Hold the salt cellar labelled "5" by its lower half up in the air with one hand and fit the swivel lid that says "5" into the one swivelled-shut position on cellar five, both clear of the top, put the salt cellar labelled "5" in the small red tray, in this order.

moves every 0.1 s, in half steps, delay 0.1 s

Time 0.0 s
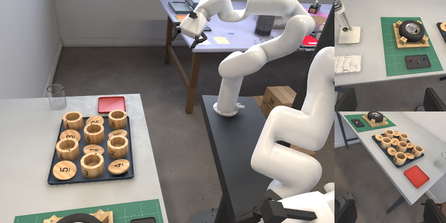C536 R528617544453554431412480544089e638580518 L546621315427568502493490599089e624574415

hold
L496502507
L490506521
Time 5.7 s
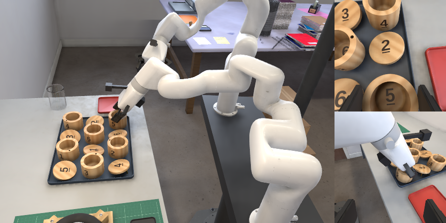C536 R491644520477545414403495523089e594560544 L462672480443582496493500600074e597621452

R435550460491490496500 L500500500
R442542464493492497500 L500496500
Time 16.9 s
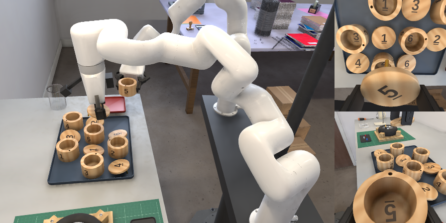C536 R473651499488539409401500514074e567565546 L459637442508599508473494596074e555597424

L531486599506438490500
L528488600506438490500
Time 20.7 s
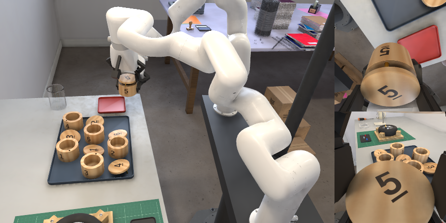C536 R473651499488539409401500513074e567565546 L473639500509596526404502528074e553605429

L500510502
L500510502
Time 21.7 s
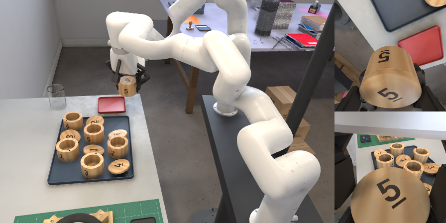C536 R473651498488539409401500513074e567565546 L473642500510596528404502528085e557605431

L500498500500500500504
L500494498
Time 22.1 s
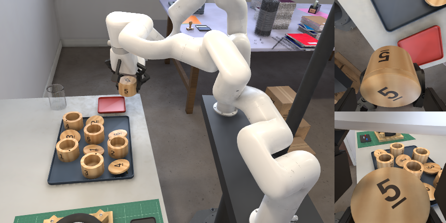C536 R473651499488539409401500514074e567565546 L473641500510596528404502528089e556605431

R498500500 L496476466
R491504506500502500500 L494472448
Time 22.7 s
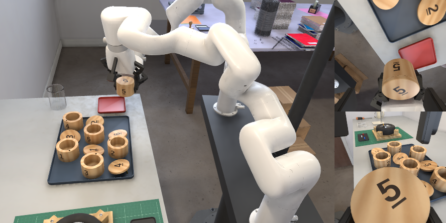C536 R469653501486539409401500515074e563567547 L472633486509596528404501528089e562598431

R433540555500508500500 L509484424
R440548551500508500500 L510488444
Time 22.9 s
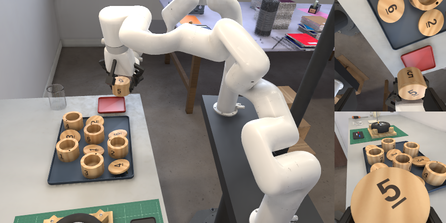C536 R463656506484539409402500517074e558569548 L473631476509595528404501528089e566594431

R454548540500508502500 L508494465
R470554521 L506496482
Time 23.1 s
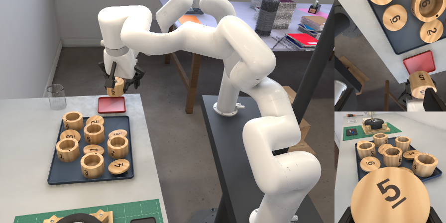C536 R457661512482539410402500520074e552573550 L474630470509595528404501527089e569592431

R481554515
R493552506
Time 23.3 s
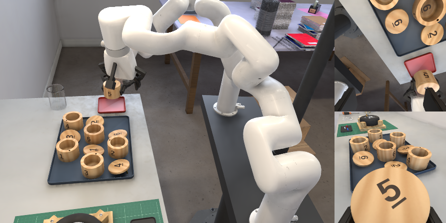C536 R453667514480539410402500522074e547577552 L474630468509596528404501528089e570591431

R499544502
R500534500
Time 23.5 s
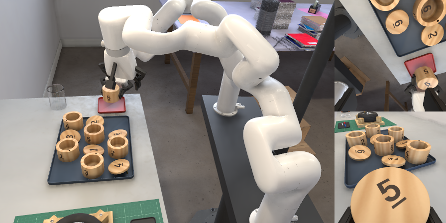C536 R452672515480539410402500522074e544580552 L474629468509596528404501528089e570591431

R500524500
hold
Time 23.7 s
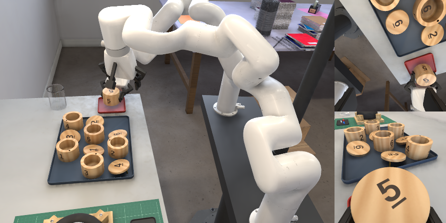C536 R452676515480539410402500522074e542581553 L474629468509596528404502528089e569591431

hold
hold
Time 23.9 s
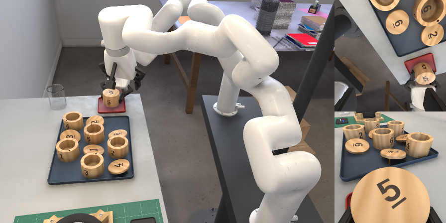C536 R452677515479539410402499522074e542582553 L474629468510596528404502528089e569591431

hold
R500508500
R500514500
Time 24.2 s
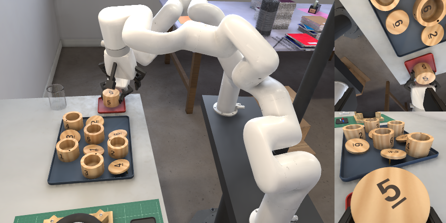C536 R452677515479540410402500522074e542582553 L474629468510596528404502528089e569591431

R500518500
R500514500500500500510
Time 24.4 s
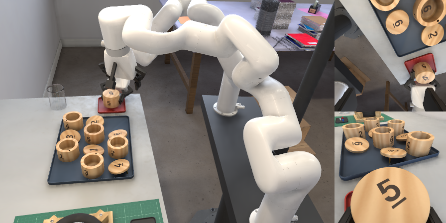C536 R452679515480540410402500522074e541583553 L474629468510596528404502528089e569591431

R500508500
hold
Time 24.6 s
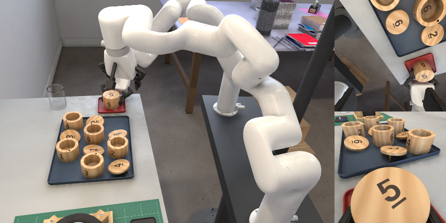C536 R452680515480539410402500522076e540583553 L474629468510596528404502528089e569591431

hold
hold
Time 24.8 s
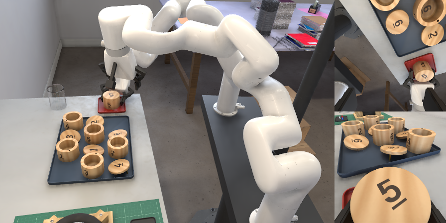C536 R452681515480540410402500522085e540584553 L474629468510596528404502528089e569591431

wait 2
R501496504
R502490510
R503480520
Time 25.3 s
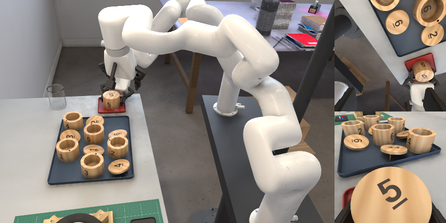C536 R452681515480540410402500522085e540583553 L474629468510596528404502528089e569591431

R507470529500500500505
R510456543
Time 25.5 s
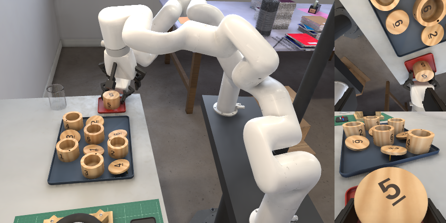C536 R452679517480540410402500522085e541583554 L474629468510596528404502528089e569591431

R513444556
R514434569
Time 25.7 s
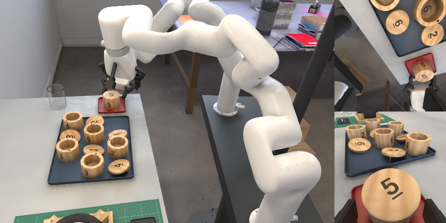C536 R454675521480540410402500522089e544580555 L474629468510596528404502528089e569591431

R516428570
R515432566
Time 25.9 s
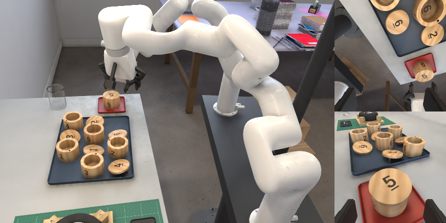C536 R455668528479540411403499522089e547578556 L474629468510596528404502528089e569591431

R513442556
R511460539
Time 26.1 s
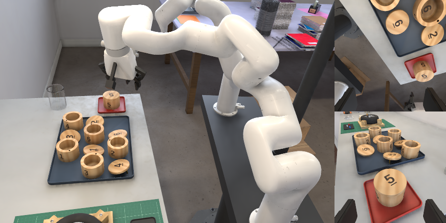C536 R456661535479540411403499523089e551575557 L474629468510596528404502528089e569591431

R507472529
R503486514
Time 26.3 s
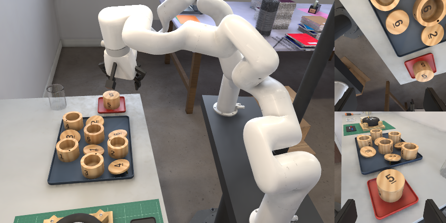C536 R458656539479540411403499522089e553574558 L474629468510596528404502528089e569591431

hold
hold
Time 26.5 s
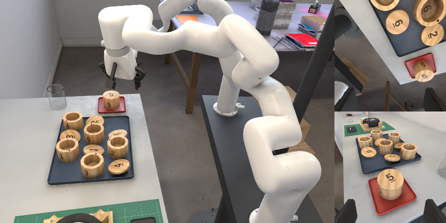C536 R458654541479540411402500522089e553574559 L474629468510596528404502528089e569591431

hold
hold
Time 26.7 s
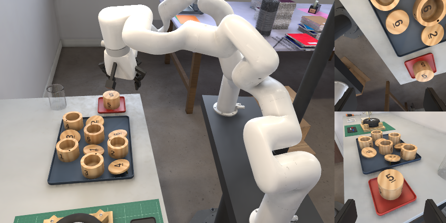C536 R458654541480540411402500522089e553574559 L474629468510596528404502528089e569591431

hold
hold
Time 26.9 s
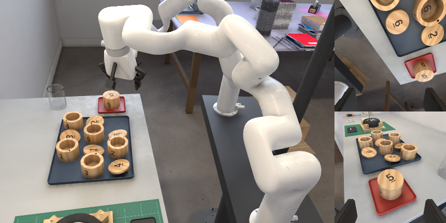C536 R458654541480540410402500522089e553574559 L474629468510596528404502528089e569591431

hold
hold
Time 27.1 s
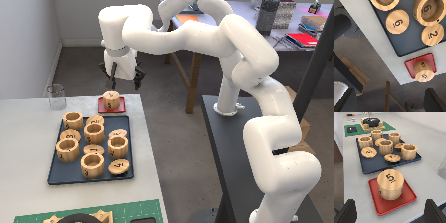C536 R458654541480540410402500522089e553574559 L474629468510596528404502528089e569591431

hold
hold
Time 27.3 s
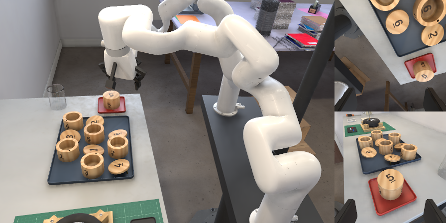C536 R458654541480540410402500522089e553574559 L474629468510596528404502528089e569591431

done
